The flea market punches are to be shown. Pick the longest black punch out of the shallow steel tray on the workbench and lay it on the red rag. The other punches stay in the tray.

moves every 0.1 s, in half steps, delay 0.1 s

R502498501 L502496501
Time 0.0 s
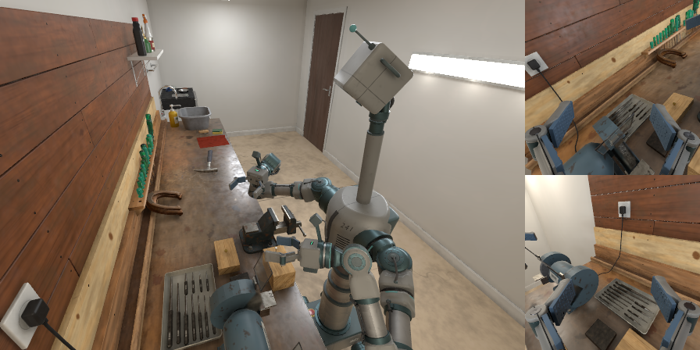C531 R482627432447510416415503553096e497686523 L507630367406515530533537587096e581681303

R504492502 L504492502
R505482502e502488501 L504482502e499490502
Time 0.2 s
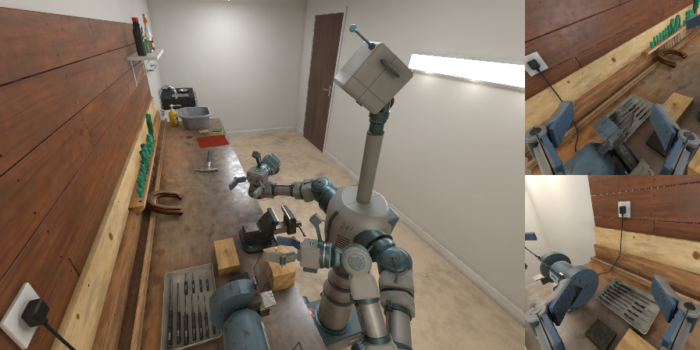C531 R482627432447510416415503553096e497686523 L507630367406515530533537587096e581681303

R505468502e505474502 L505468504e500476504
R505456502499500502500e508464502 L505456502499500502500e502464505
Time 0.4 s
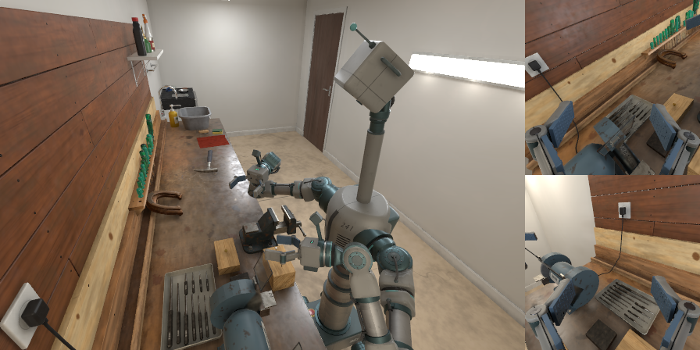C531 R482624432447510416415503553096e497683523 L507626367406515530533537587096e581678303

R505448504e504456500 L505448502e499460506
R501446503e503454497 L502446501e496456505
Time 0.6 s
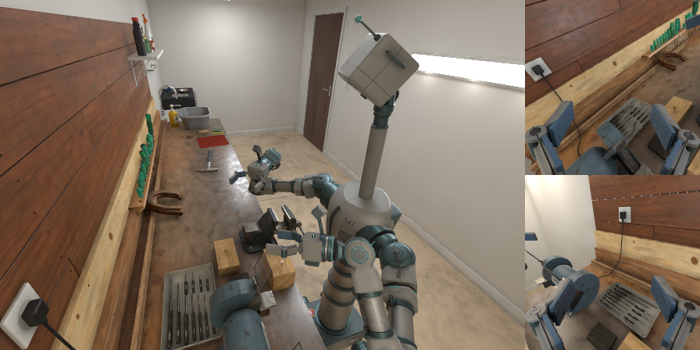C531 R483618432447510416415502553096e498678523 L508621367406514530533538586096e581673304

R500456500e505460498 L501454503e500462504
R502458501e506462501 L501458503e503462503
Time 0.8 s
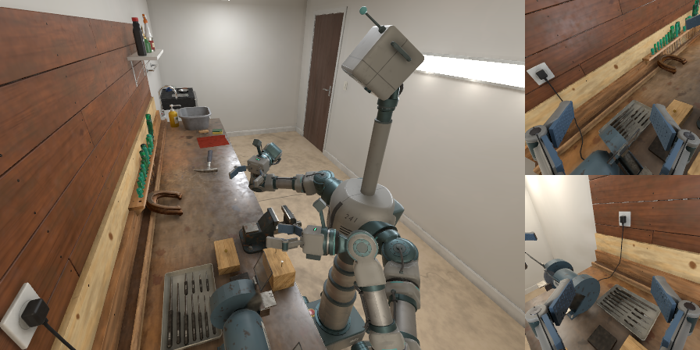C531 R482613432447510416415503553096e498673523 L507616367406515530533538586096e581668304

R504456502e506462501 L502456501e503462503
R502456501e506460501 L502456501e503462503
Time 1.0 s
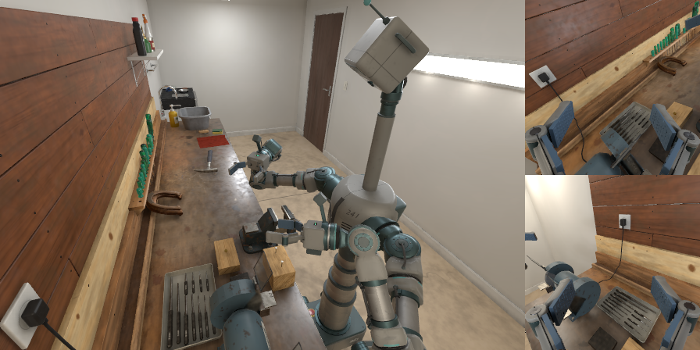C531 R483609432447510416415502553096e499668523 L507611367406515530533538586096e581664305

R502454501e504460500 L502454501e501460503
R501456503e504460500 L502456501e501462503
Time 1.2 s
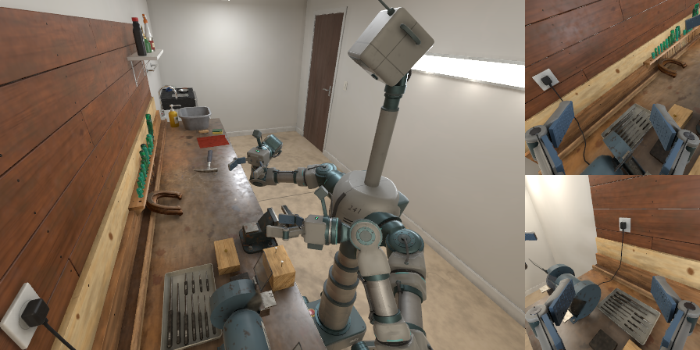C531 R483604432447510416415502553096e500663523 L507607367406515530533538586096e581659305

R501460503e504464500 L502460501e501464503
R501462503e504466500 L501462503e501466503
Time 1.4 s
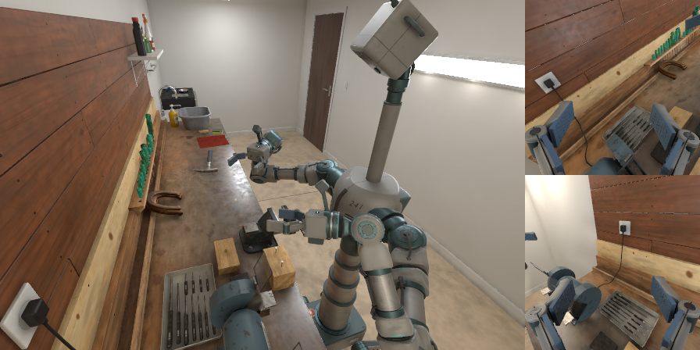C531 R482600432447510416415502553096e500659523 L507603367406515530533538586096e582655305

R502462501e504466500 L501462503e501466503
R502458501e504462500 L502458501e501464503
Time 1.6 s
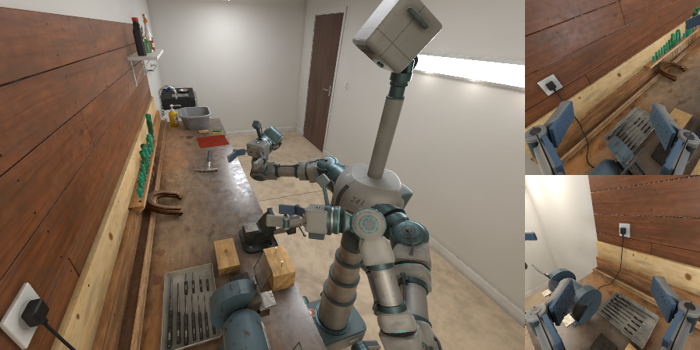C531 R482596432447510416415502553096e500655524 L507599367406515530533538586096e582651305

R502460501e504462502 L502460501e501464503
R501468503e505470502 L502468501e504470502
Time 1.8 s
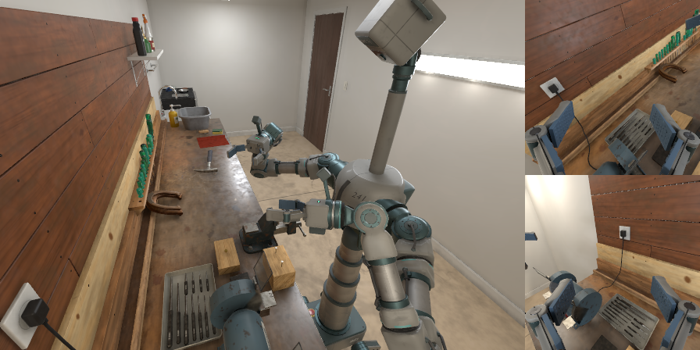C531 R482592432447510416415502553096e501651524 L507594367406515530533538586096e582647305

R501482503e505484502 L502482501501500498500e504482502
hold
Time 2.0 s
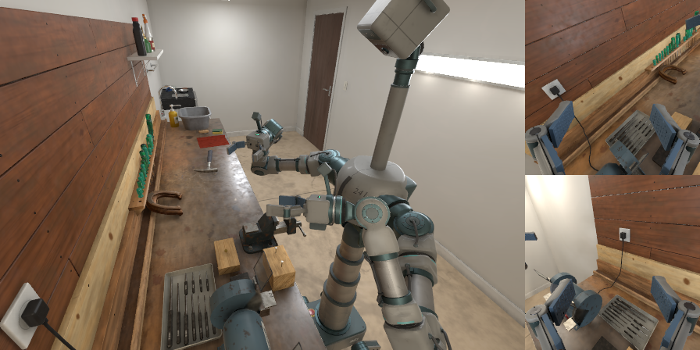C531 R482590432447510416415503553096e501649524 L507592367406515530533537586096e583645305

hold
R502496501500500500500
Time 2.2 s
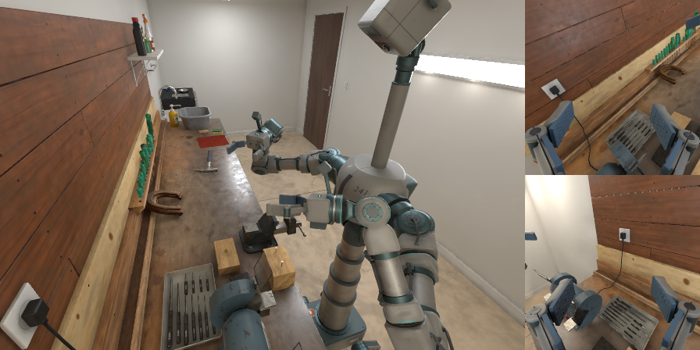C531 R482590432447510416415503553096e501649524 L507593367406515530534537587096e583645305

hold
hold
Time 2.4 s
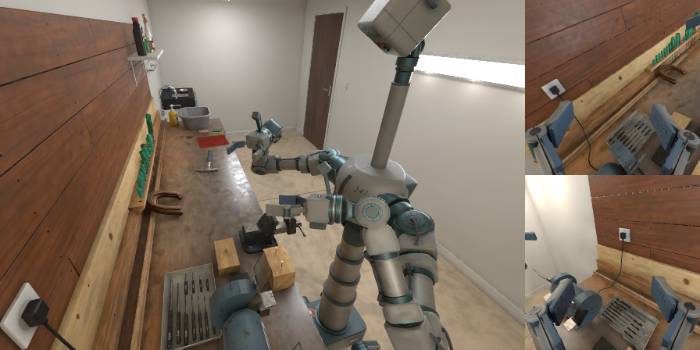C531 R482590432447510416415503553096e501649524 L507593367406515530534537587096e583645305

R497508516503500497460
R490522531506500496460 L503496503
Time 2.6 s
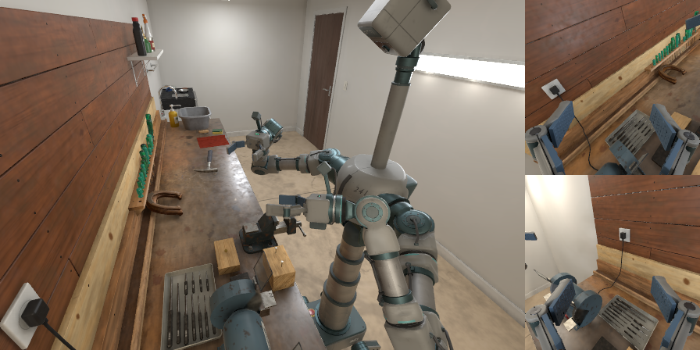C531 R482591433447511416415503553096e502649526 L507593367406515530534537587096e583645305

R482536544509500495460
R476548557512500492460
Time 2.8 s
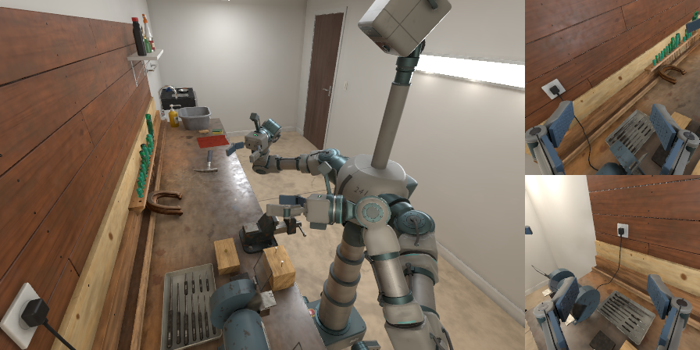C531 R480595437447515416416502553071e505651531 L507593367406515530534537587096e583645305

R471558568513500491460
R468564575515500491470
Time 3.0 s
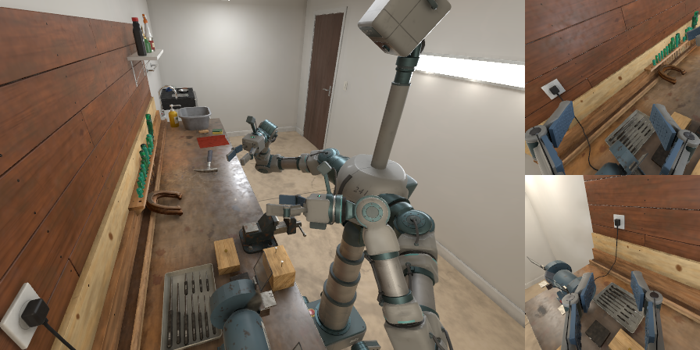C531 R476601444448521417416503554031e509654538 L507593367406515530534537587096e583645305

R466570579518500490500
R466570579518500489500
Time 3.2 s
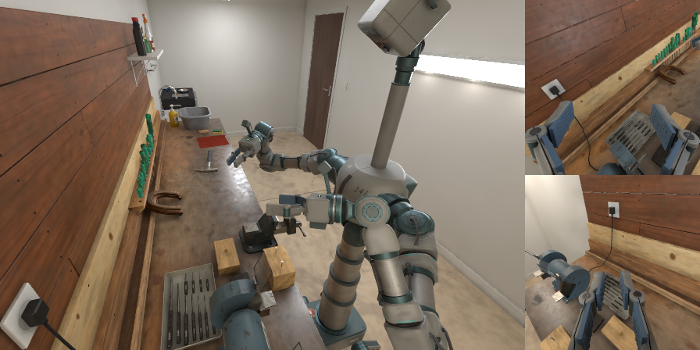C531 R472609453449528418416502554020e516656546 L507593367406515530534537587096e583645305

R465568576518500489500
R464570578518500490500e547510541
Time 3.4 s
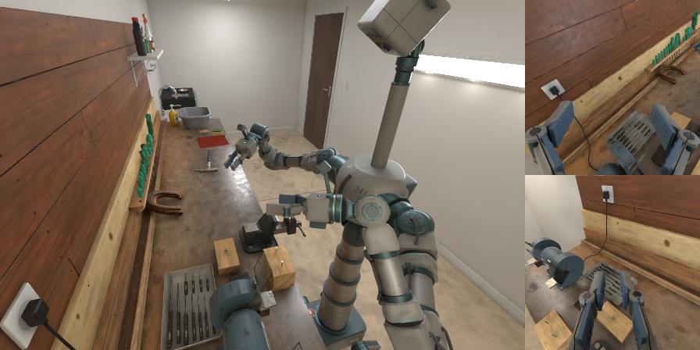C531 R468617462451535420416502553020e522657552 L507593367406515530534537586096e583645305

R464570578518500490500
R465570576518500489500
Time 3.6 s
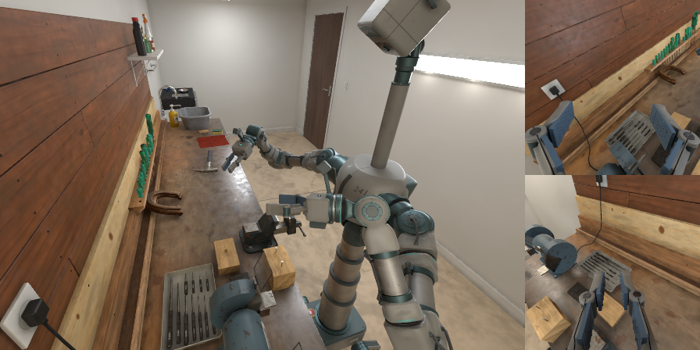C531 R464625470452541422415502553020e527658557 L507593367406515530534537586096e583645305

R467570577518500489500
R466570579518502490500
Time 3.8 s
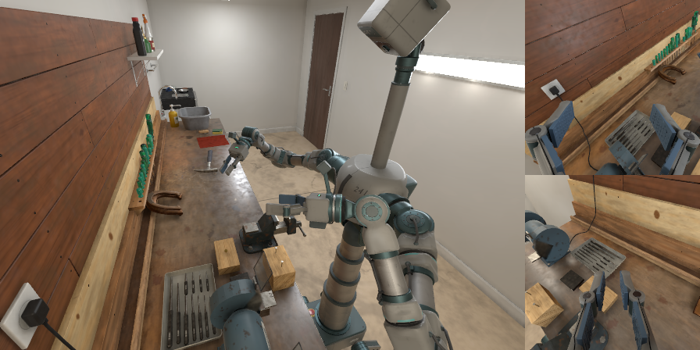C531 R460633479454548425415502553020e532658560 L507593367406515530534537586096e583645305

R467570577519502491500
R467570577519500491500
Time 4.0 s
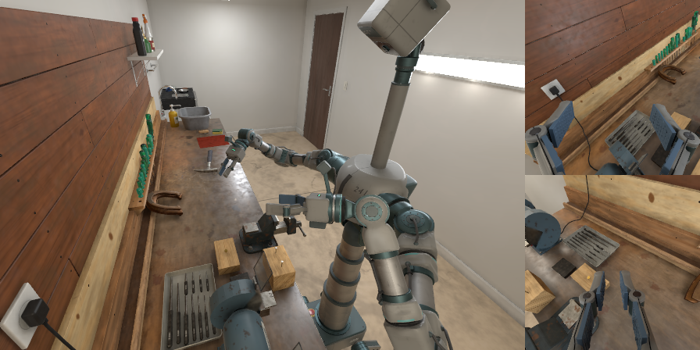C531 R456641487456554429416502554020e535658562 L507593367406515530534537586096e583645305

R465570576518500489500e507502503
R464570578518502489500
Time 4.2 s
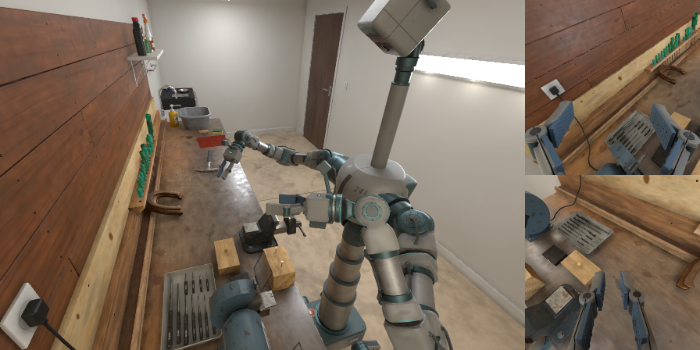C531 R452649496458560432415502553020e536658563 L507592367406515530534537586096e583645305

R464570578520502489500
R467568577519500491500
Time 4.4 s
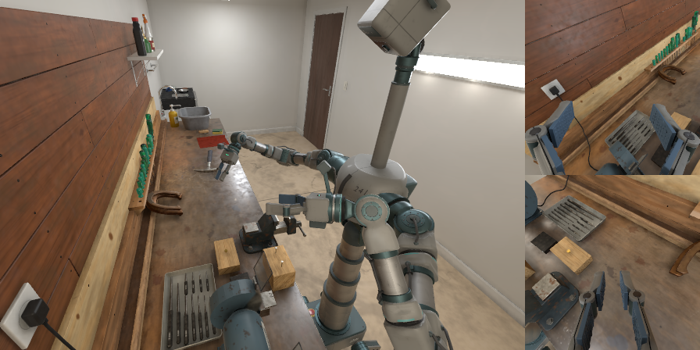C531 R448657504461567436416502554020e537657564 L507593367406515530534537586096e583645305

R467568577519500491500
R467568577518502490500
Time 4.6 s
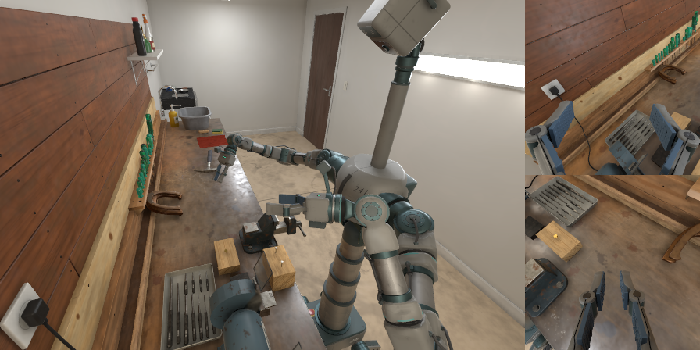C531 R444665513464572441415501553020e536657564 L507593368406515530534537586096e583645305

R468566575518502490500
R468564571518502490500
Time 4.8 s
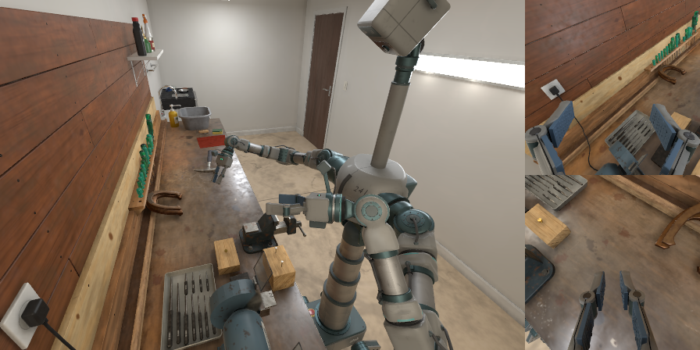C531 R441673522466576445416502554020e535656563 L507593368406515530534537586096e583645305

R471556564517500492500
R476550557516500494500
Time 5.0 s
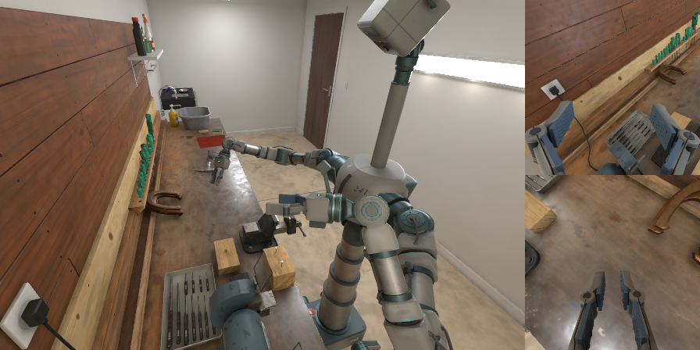C531 R437680529469581449415502553020e532656561 L507592368406515530534537586096e583645305

R479542550513502495500
R482534540511502494500
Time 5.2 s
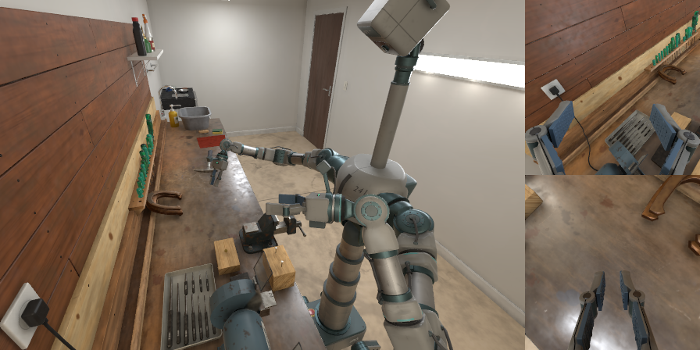C531 R435685535471583453416501554020e529656559 L507593368406515530534537587096e583645305

R485526533511500496500
R488520525508500497500
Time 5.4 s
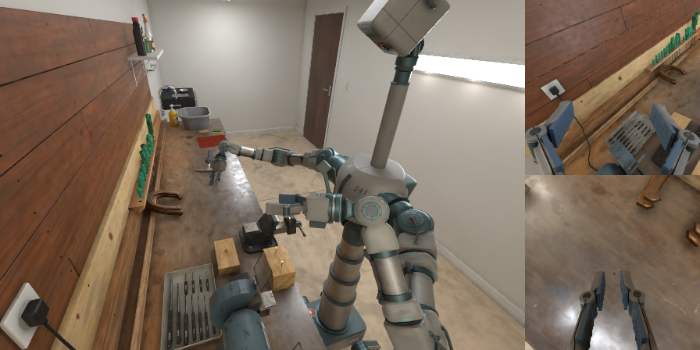C531 R433688539473586456415501553020e527656557 L507592368406515530534537587096e583645305

R494510513
hold
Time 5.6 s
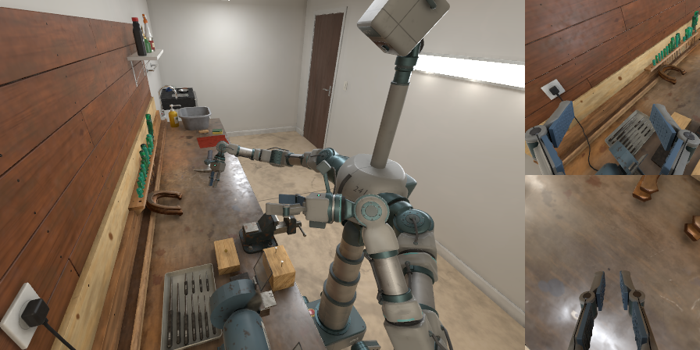C531 R432690541474586457415501553020e525656556 L507593368406515530534537587096e583645305

hold
hold
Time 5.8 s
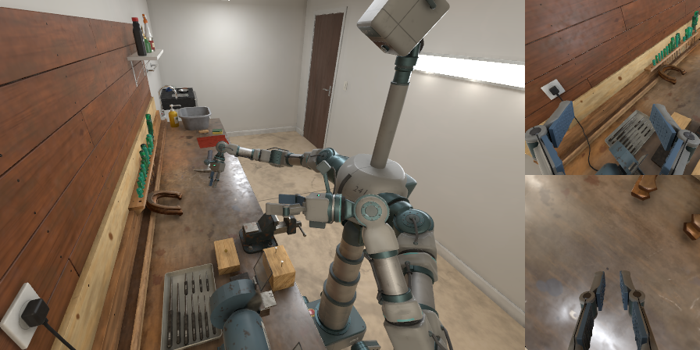C531 R432690541474586457416501554020e525656556 L507592368406515530534537587096e583645305

R503496497502500501500
hold
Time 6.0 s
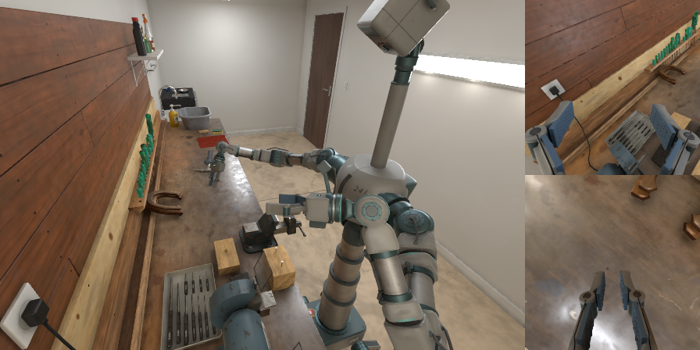C531 R432690541474587457416501554020e525656556 L507592368406515530534537587096e583645305

B500500502
B500500510
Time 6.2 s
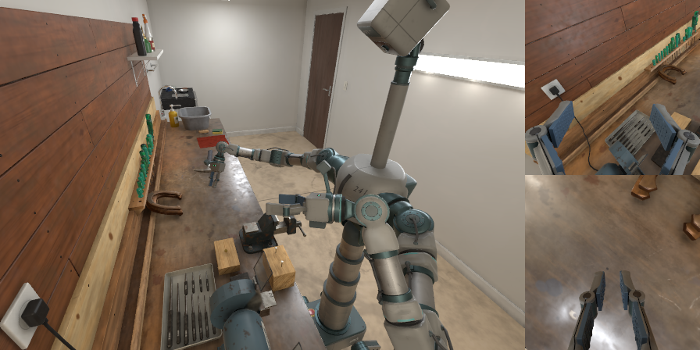C531 R431690540474587458415500553020e525656555 L507593367406515530533537587096e583645305

B499500521
B499501532
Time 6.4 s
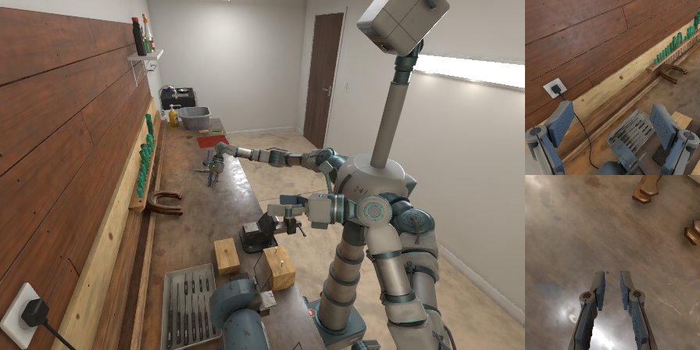C531 R429690535475587457414500551020e522656553 L509592365405515527531537587096e587645305

B498501542
B498501550
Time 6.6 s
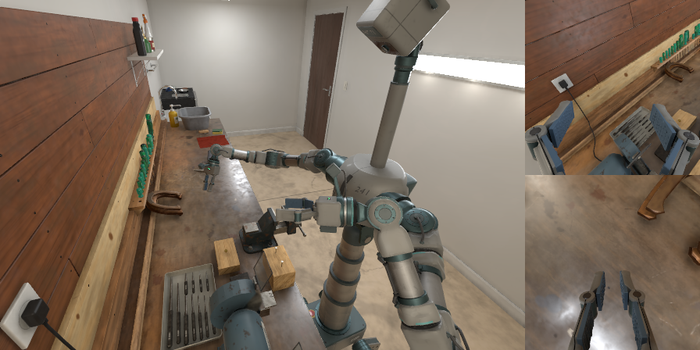C531 R424690525478587455411500545020e516656548 L514592359403515521525537589096e596645304

B498501559
B498501566
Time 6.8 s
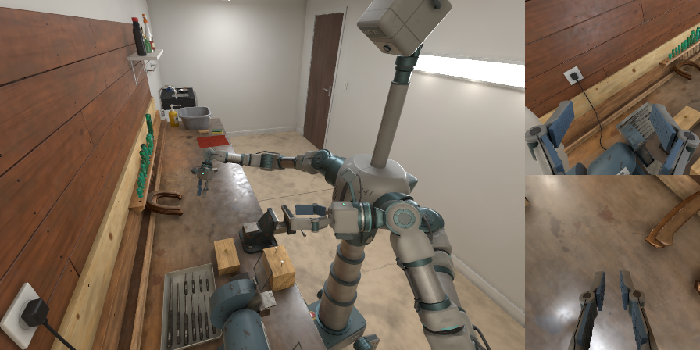C531 R418690508482587454407500537020e507656540 L522592351402515513518537591096e609645304

B497501572
B497501576
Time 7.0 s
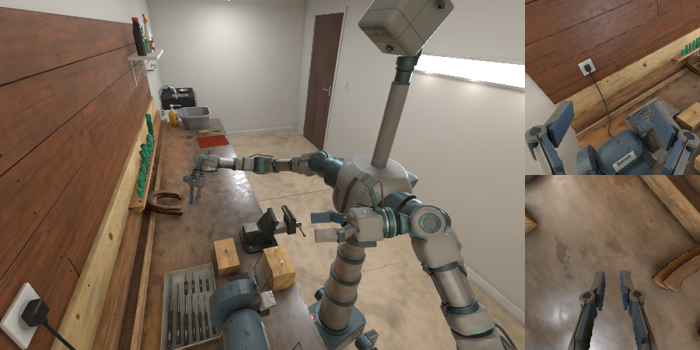C531 R412690488487587452404501527020e498656529 L533593343401515502508537593096e624645305

B497501578
B497501579
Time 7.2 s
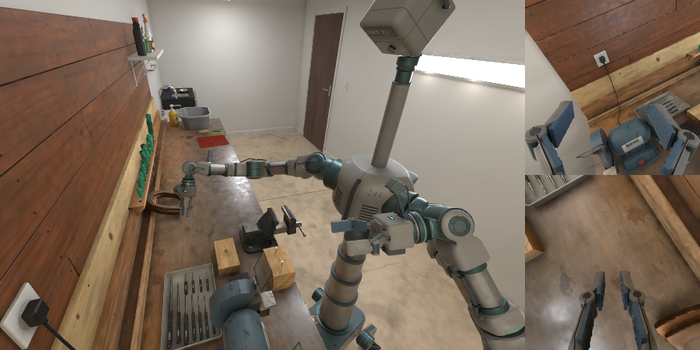C531 R408690465493587451401501516020e489656516 L546592336402515490497537593096e641645309

B497501579
B498501576
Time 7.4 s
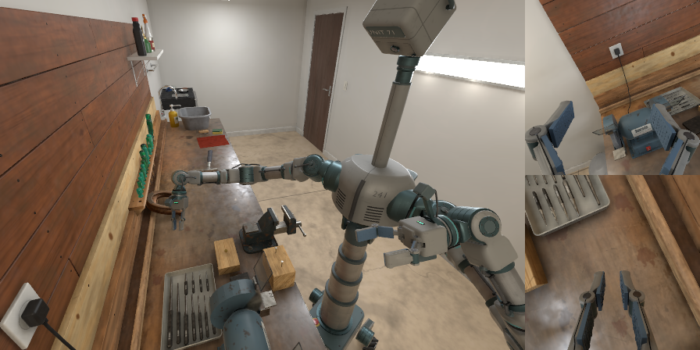C531 R408690442499587450400501504020e481656502 L559593330403515479486537592096e657645314

R504496502 B498501573
B498501568
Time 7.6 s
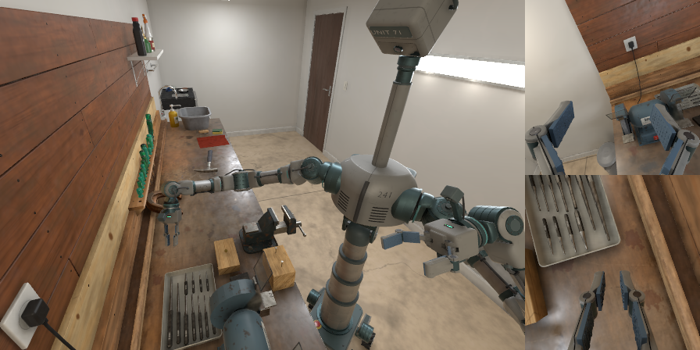C531 R409690420504587450400501493020e476656488 L573592325406515468476537590096e671645321

B498501561
B498501553
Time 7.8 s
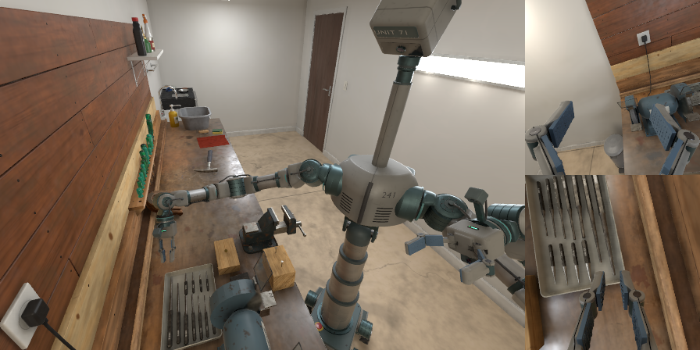C531 R413690402509587451401501483020e472656475 L584593323410515459467537587096e682645328

B498501543
B499501533
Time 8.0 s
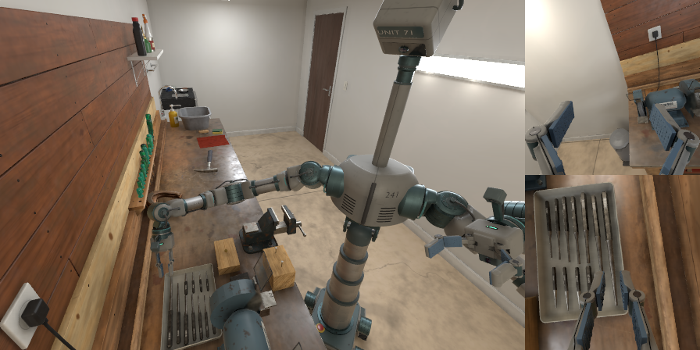C531 R416690389512587452403500477020e471656466 L593593322413515453461537584096e690645334

B499500522
B499500512
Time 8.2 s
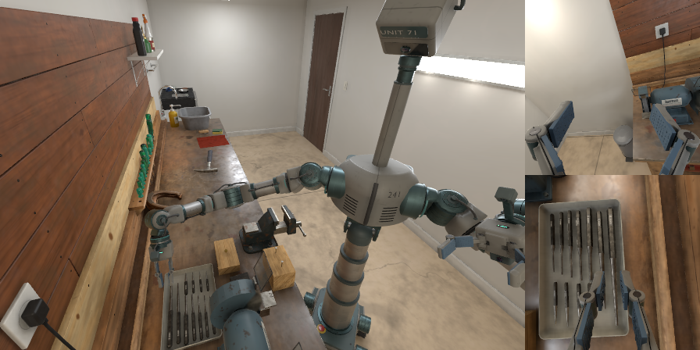C531 R419690382514587452404500473020e470656461 L598593322415515450458537583096e694644337

hold
hold
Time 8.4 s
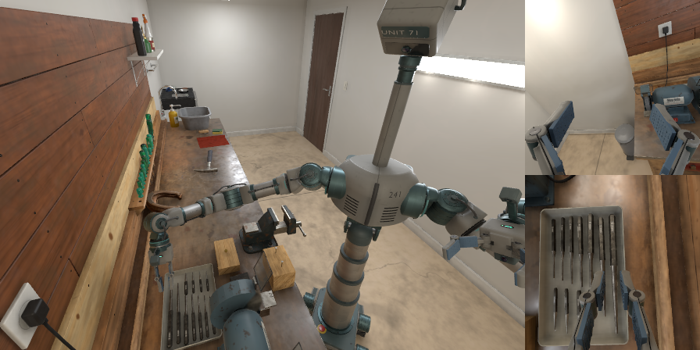C531 R419690381514587452404500472020e470656461 L598592322415515449458537583096e695645338

hold
hold
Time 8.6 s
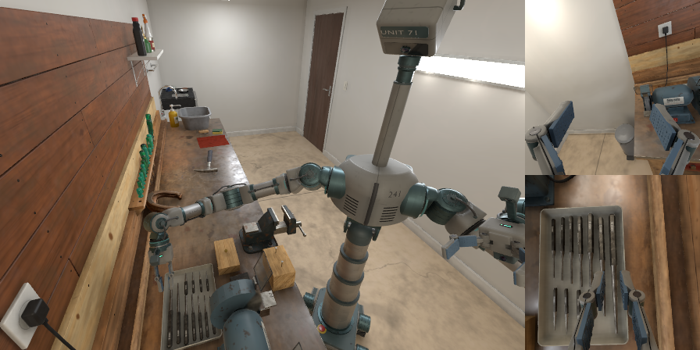C531 R419690381514587452404500472020e470656461 L598592322415515450458537583096e695644337

hold
hold
R506512492
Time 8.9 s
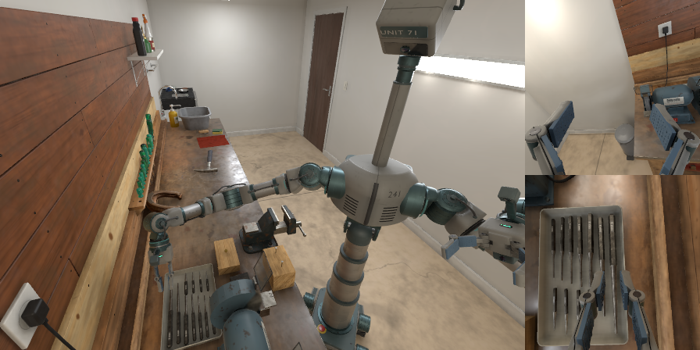C531 R419690381514587452404500472020e470656461 L598592322415515450458537583096e695645337

R509532480
R511544472
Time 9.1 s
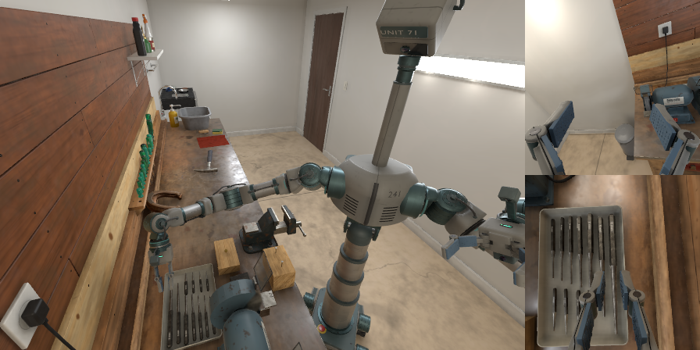C531 R419693379514587452404500472020e470657459 L598592322415515450458537583096e695645338

R511546472
R512542475
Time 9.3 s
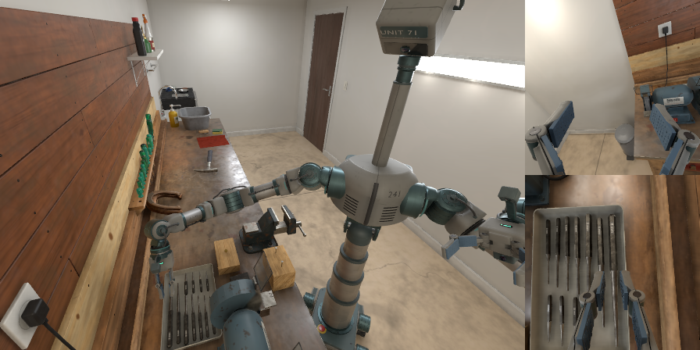C531 R420698376514587452404501472020e471659456 L598593322415515450458537583096e695645338

R510536478499500502500
R508528482
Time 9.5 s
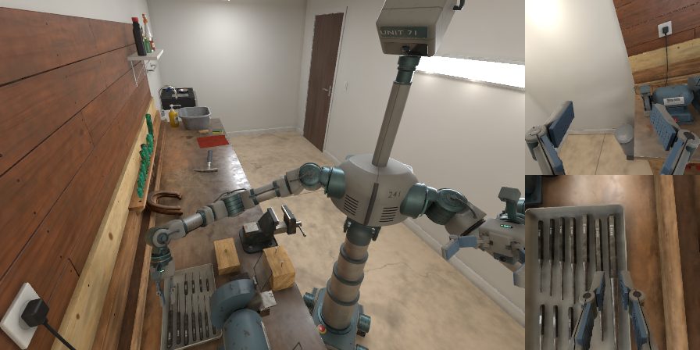C531 R421703373514587452404501472020e472661454 L598593322415515450458537583096e695645338

R507520485
R506510492
